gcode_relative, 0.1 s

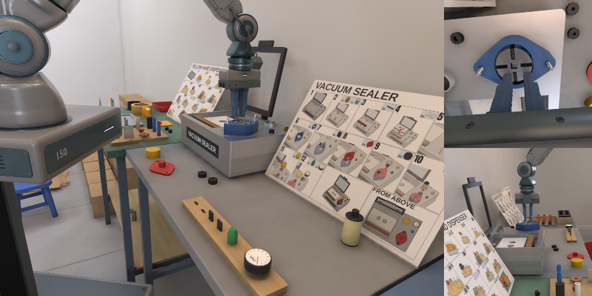R 513 240 166, 1 1 -100, -81 -58 -1, 14. Camera 559 -583 337, -10 94 -32, 99 12 3

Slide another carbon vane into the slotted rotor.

G91 G1 X-2.1 Y-23.9 Z0.5
